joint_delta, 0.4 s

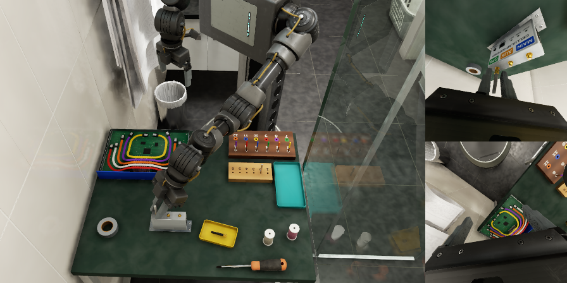R joints 142 -8 -129 101 -34 43 -158, 456 12 236, 0 0 -100, 0 100 0, 110. L joints 61 -2 15 52 2 -82 -28, 819 279 91, 53 -15 -84, 27 96 0, 20. Torso joints 655. Camera 1111 763 1077, -47 -42 -77, -66 75 0

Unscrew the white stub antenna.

L600550642282336501307500
